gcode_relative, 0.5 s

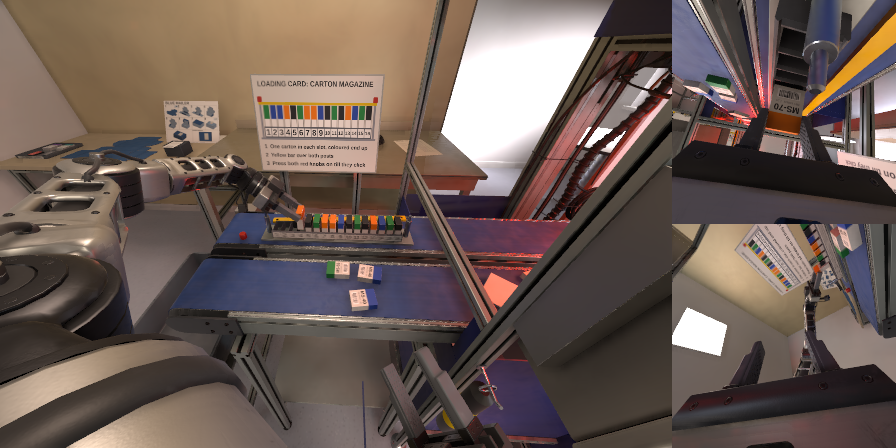R 252 43 1054, 47 84 26, -24 40 -88, 57. L 488 468 988, 42 -65 -64, 84 54 0, 43. Base. Head 36 38. Camera 110 51 1373, 64 46 -61, 59 -81 0

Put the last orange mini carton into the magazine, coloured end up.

T2 G91 G1 X0.2 Y-0.1 Z-27.0 A0.0 B0.0 C0.0 S38.3
